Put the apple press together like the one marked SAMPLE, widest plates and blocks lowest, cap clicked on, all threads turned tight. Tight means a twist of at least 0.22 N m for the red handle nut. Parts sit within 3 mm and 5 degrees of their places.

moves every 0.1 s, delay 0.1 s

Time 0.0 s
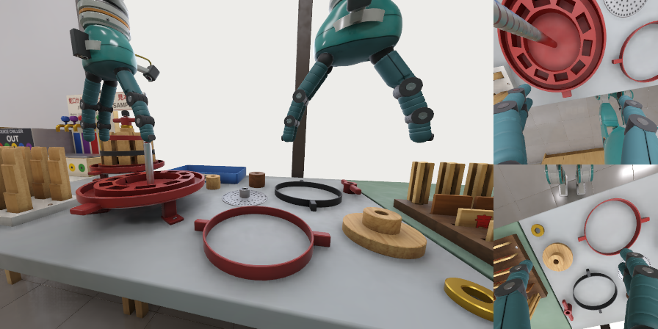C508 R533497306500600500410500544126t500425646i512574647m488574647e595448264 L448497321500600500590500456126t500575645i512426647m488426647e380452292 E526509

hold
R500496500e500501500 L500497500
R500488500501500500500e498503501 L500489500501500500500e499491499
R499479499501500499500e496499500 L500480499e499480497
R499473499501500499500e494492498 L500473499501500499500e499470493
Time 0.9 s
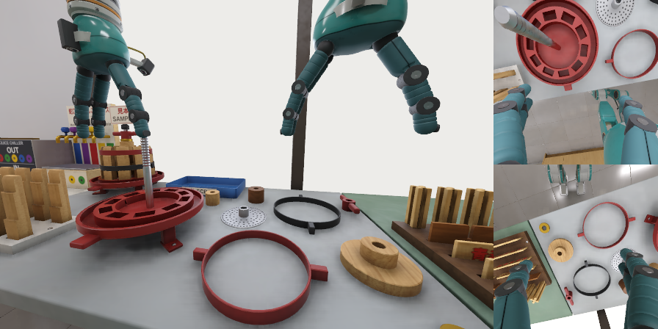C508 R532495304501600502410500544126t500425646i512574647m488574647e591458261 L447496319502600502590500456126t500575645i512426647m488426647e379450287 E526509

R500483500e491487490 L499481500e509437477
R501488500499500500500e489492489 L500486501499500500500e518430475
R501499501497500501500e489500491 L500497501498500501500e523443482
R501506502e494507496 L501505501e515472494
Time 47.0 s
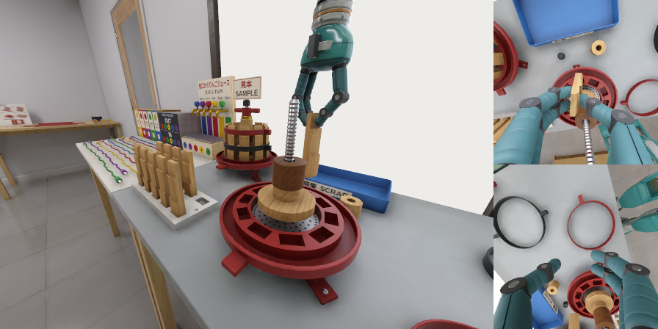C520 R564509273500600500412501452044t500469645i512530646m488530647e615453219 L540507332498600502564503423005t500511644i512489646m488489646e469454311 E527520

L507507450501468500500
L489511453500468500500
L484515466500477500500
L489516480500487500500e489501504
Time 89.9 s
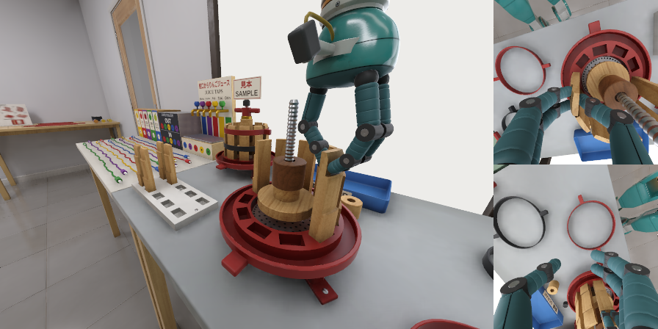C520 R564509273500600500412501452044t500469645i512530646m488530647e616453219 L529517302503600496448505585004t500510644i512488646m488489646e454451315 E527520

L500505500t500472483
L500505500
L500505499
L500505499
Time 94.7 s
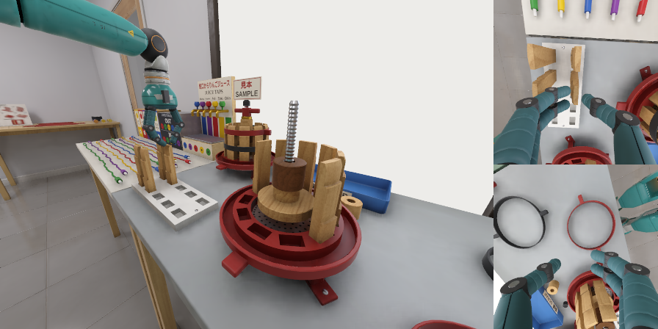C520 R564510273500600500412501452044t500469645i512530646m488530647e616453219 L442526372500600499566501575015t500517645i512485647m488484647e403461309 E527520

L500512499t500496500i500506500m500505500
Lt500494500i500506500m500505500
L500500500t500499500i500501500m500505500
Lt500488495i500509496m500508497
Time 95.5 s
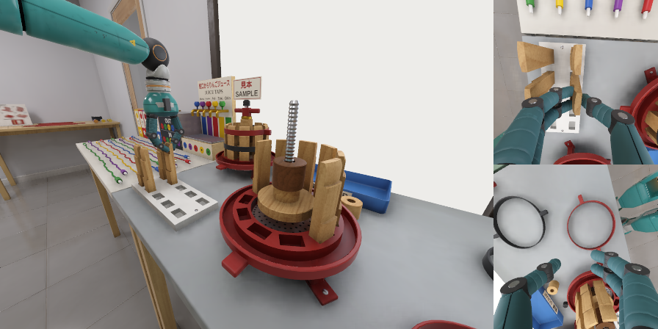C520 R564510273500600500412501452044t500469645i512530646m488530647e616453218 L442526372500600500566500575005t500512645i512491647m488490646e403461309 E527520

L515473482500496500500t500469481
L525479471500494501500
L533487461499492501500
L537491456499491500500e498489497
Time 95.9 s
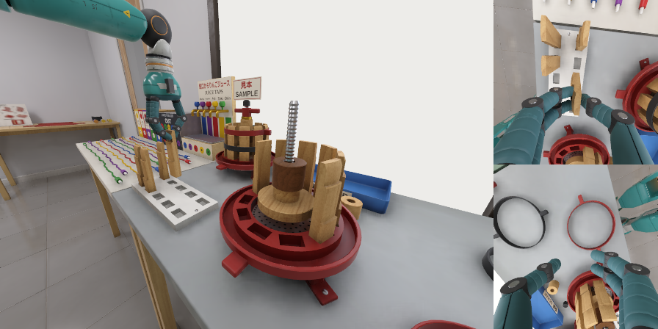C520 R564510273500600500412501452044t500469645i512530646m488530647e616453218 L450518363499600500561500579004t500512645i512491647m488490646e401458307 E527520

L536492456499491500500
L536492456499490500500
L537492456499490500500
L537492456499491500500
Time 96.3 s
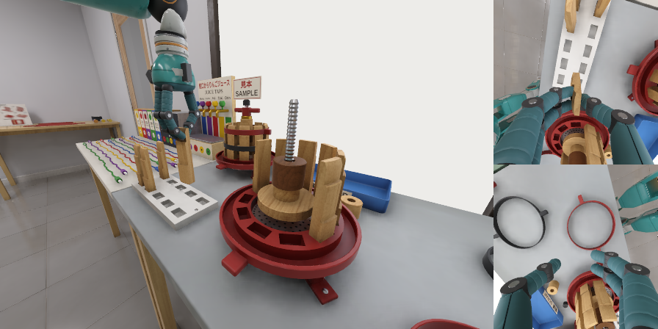C520 R564509273500600500412501452044t500469645i512530646m488530647e616453219 L466514343499600499549501587004t500512645i512491647m488490646e401453307 E527520

L537492456499491500500
L537492457499490500500e521492508
L537492457499490500500
L537492457499490500500
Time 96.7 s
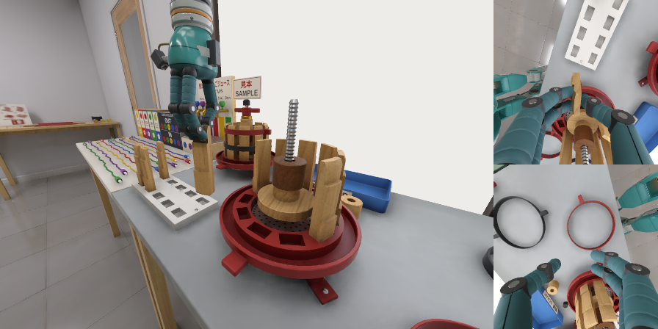C520 R564509273500600500412501452044t500469645i512530646m488530647e616453219 L485510321499600498535502594004t500512645i512491647m488490646e411450311 E527520

L537492457499490500500
L539494459499489500500
L542496462500489500500
L545501472500490500500e549495505
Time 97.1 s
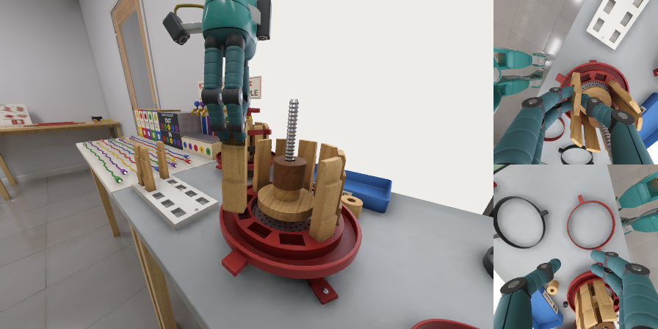C520 R564509273501600500412501452044t500469645i512530646m488530647e616453219 L499508305499600498521503598004t500512645i512491647m488490646e423448314 E527520

L547507484499491500500
L537512494499494500500
L521516499499497500500
L509510501500499499500
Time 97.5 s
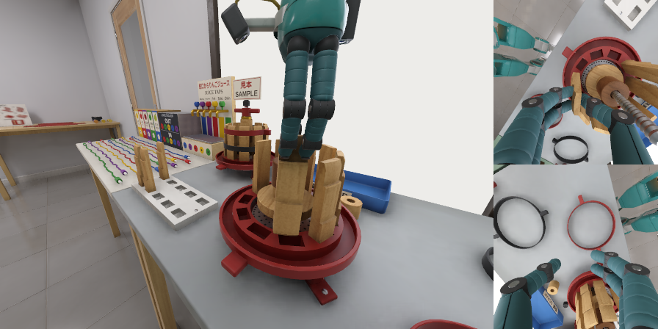C520 R564510273500600500412501452044t500469645i512530646m488530647e615453219 L517512299498600497511503599004t500512645i512491647m488490646e443449316 E527520

hold
hold
hold
hold
hold
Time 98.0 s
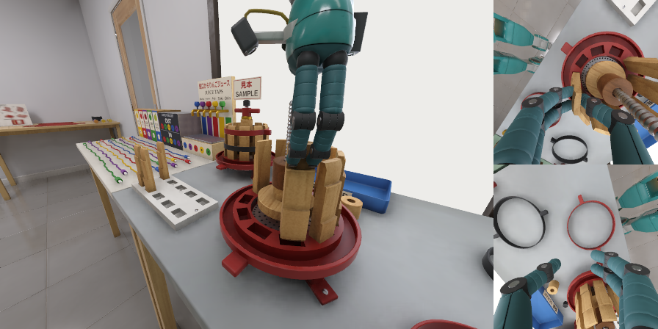C520 R564509273500600501412501452044t500469645i512530646m488530647e616453219 L518513299499600497510503599004t500512645i512491647m488490646e445450316 E527520

hold
L500501500500499500500
L500503499500497499500
L499505499500496499500
L499505500
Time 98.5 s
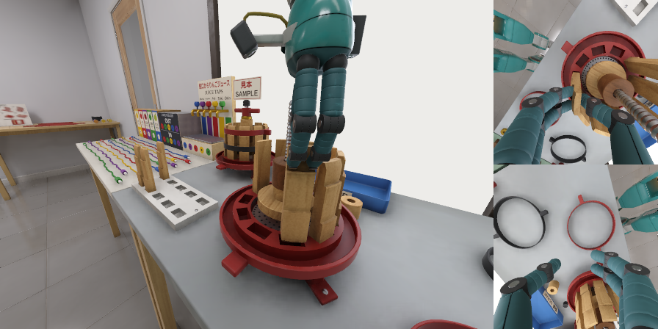C520 R564510273500600500412501452044t500469645i512530646m488530647e616453219 L518514299500600497507503600004t500512645i512491647m488490646e445450316 E527520

L500505500
L500505500
L500505500
L500505500
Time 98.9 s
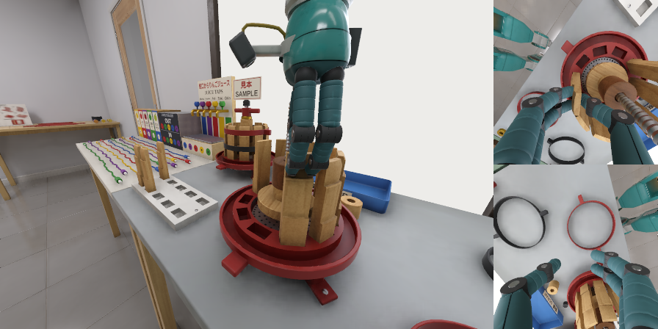C520 R564510273500600500412501452044t500469645i512530646m488530647e616453219 L518517299500600497506503600004t500512645i512491647m488490646e445452316 E527520

L500505500
L500505500
L500505499
L500505499
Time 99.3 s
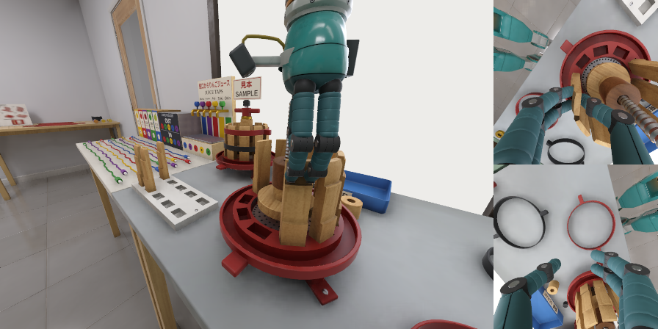C520 R564509273500600500412501452044t500469645i512530646m488530647e616453219 L518519299500600497506503600004t500512645i512491647m488490646e445453317 E527520

L500504500
hold
L500500500
Lt500470482m500525486
hold
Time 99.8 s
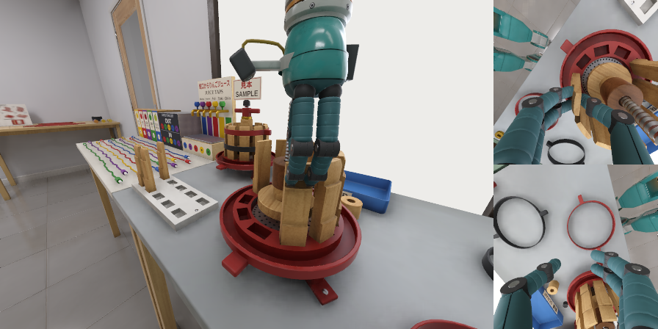C520 R564510273500600500412501452044t500469645i512530646m488530647e616453219 L518519299500600497506503600004t500512645i512491647m488490646e445453317 E527520

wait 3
Lt500479490i500518492m500517492
Lt500495498i500504498m500504498
Lt500501500i500499500m500499500
Lt500502500i500498500m500498500
Lt500503500i500497500m500497500
Lt500504500i500494500m500495500
Lt500505500m500495500
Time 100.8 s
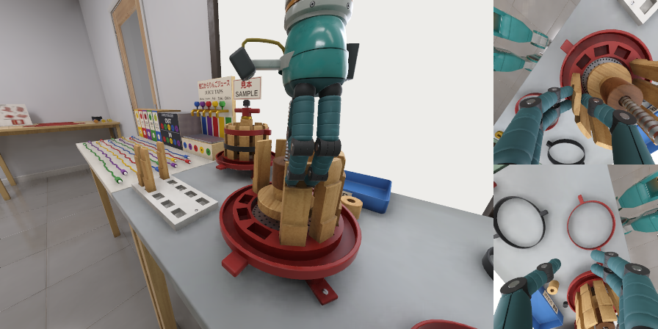C520 R564510273500600500412501452044t500469645i512530646m488530647e616453219 L518519299500600497506503600010t500515645i512488647m488487647e445453317 E527520

Lt500502500
hold
hold
L500497501
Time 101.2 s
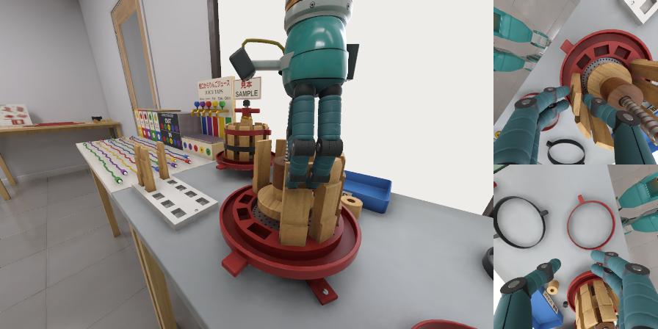C520 R564509273500600500412501452044t500469645i512530646m488530647e616453219 L518519299500600497506503600019t500519645i512483647m488483647e445453317 E527520

L500488500
L498479499501501500500t500503500i500497499m500497500
L490475497501502500500
L477478499500504501500t500502500i500498500m500498500
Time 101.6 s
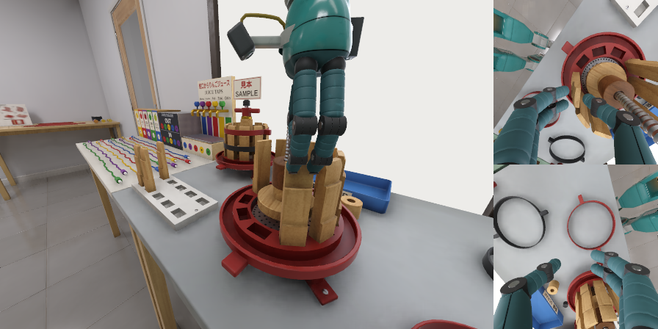C520 R564509273500600501412501452044t500469645i512530646m488530647e615453219 L516512298500600498508502600022t500520645i512481646m488481647e443449316 E527520

L461489509500507500500
L450500520500509500500
L448505529500511500500
L450504535500512500500
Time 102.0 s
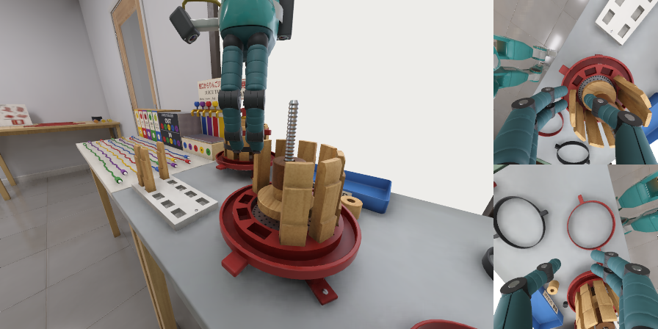C520 R564510273500600500412501452044t500469645i512530646m488530647e616453218 L499509304500600498518502598024t500521645i512480647m488480647e428449315 E527520

L453504538500511501500
L454504539500511501500e459501484
L454504539501511500500e464500483
L454504539501511500500e467501483
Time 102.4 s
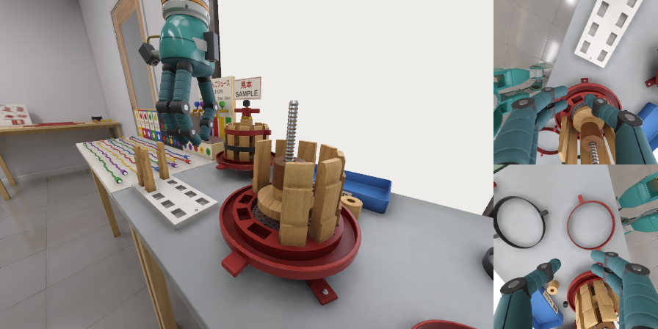C520 R564509273500600501412501452044t500469645i512530646m488530647e616453218 L476511323500600499537501593024t500521645i512480647m488480647e403451307 E527520

L454505539500511500500
L454503539501511500500
L454503539501511500500
L454504539501511500500
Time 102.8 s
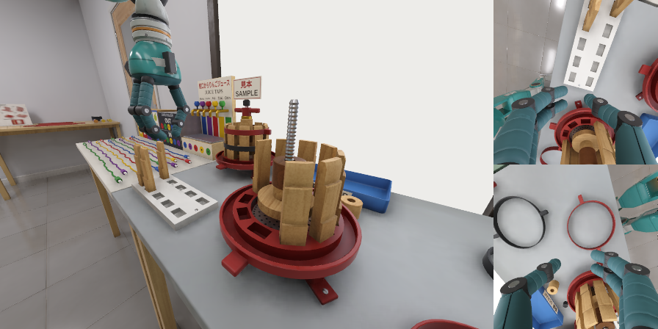C520 R564509273500600501412501452044t500469645i512530646m488530647e616453219 L455513340500600499551501586024t500521645i512480647m488480647e392452301 E527520

L454504539501511500500
L455506538501510500500
L460511534501509501500
L469518526501508501500t500495500i500505500m500505500
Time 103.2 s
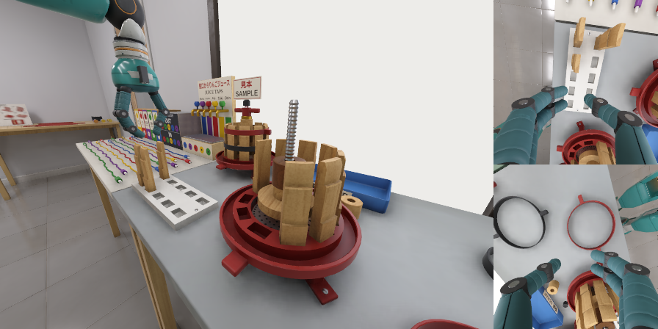C520 R564509273500600501412501452044t500469645i512530646m488530647e616453219 L438515355500600500562500579024t500521645i512480647m488480647e389453298 E527520

L483526515e501505502
L494530506t500495500i500506500m500505500
L500526501t500495500i500506500m500505500
L500519499t500495500i500506500m500505500
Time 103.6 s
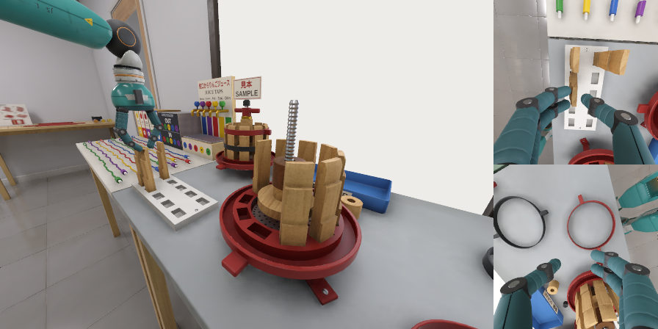C520 R564509273500600500412501452044t500469645i512530646m488530647e616453219 L431528361500600500566500575012t500515645i512486647m488486647e389457300 E527520

L500509500t500495500i500506500m500505500
Lt500501500i500501500m500502500
Lt500491496i500508497m500507497
Lt500478488i500517491m500516492
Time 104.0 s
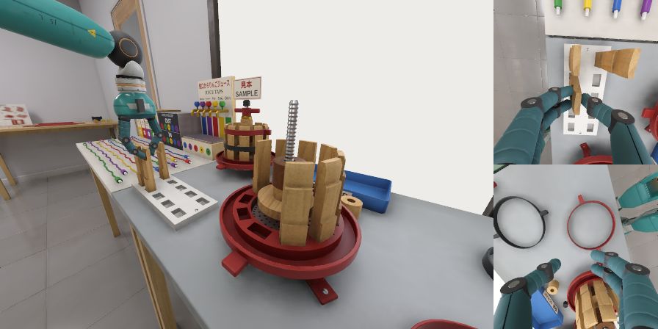C520 R564509273500600500412501452044t500469645i512530646m488530647e616453219 L431530361499600501566500575008t500514646i512489647m488489647e389458300 E527520

L501498500t500468480i500525486m500523487
L501488500m500523488
L503478498m500523488
L510472492
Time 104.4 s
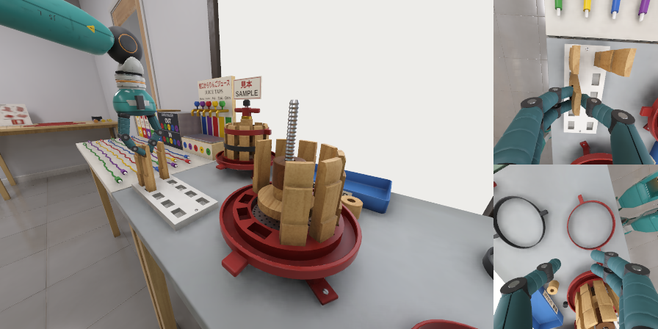C520 R564509273500600500412501452044t500469645i512530646m488530647e616453219 L431526361499600501566500575005t500511644i512490646m488490646e390457300 E527520

L519471485
L531476477
L541483470499500500500
L545487467
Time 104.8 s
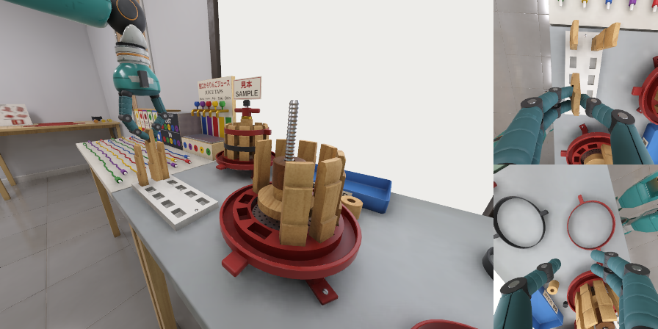C520 R564509273500600500412501452044t500469645i512530646m488530647e616453219 L442516353499600501566500575005t500511644i512490646m488490646e389454299 E527520

L545488467e514495509
L545491467499500501500e518494511
L545493466
L546496466
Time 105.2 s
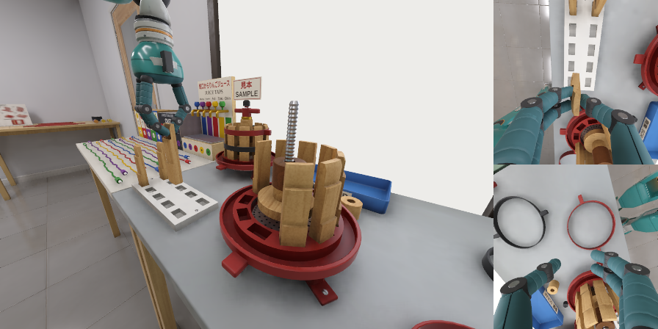C520 R564510273500600501412501452044t500469645i512530646m488530647e616453218 L462511338498600500566501575004t500511644i512490646m488490646e395452303 E527520

L546498467
L545500467499500500500
L545500467
L546500466e540497514
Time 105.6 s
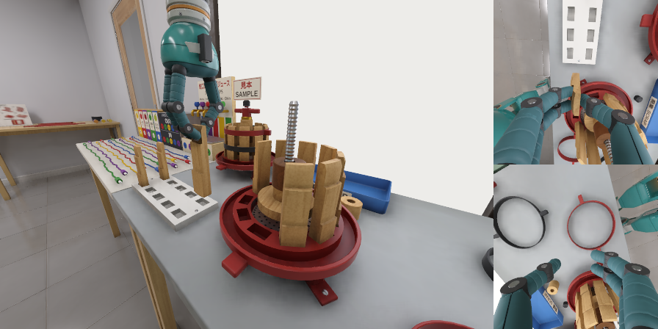C520 R564510273500600500412501452044t500469645i512530646m488530647e615453218 L482511323498600499566502575004t500511644i512490646m488490646e407452309 E527520

L546500467e543496512
L544501468499501500500e544498510
L539503471
L527507479
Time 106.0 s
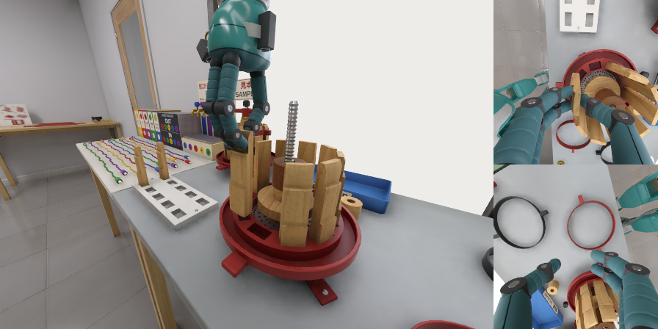C520 R564510273500600500412501452044t500469645i512530646m488530647e615453218 L502511308498600498567503574004t500511644i512490646m488490646e426451315 E527520

L515509489
L506506496
hold
hold
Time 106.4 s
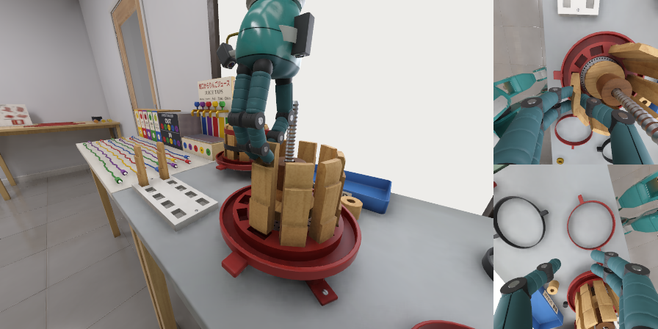C520 R564510273500600500412501452044t500469645i512530646m488530647e616453218 L508514304498600498567503574004t500511644i512490646m488490646e435452316 E527520

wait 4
L500500499500499500500
L498501498
L498503498501498500500
L498504499
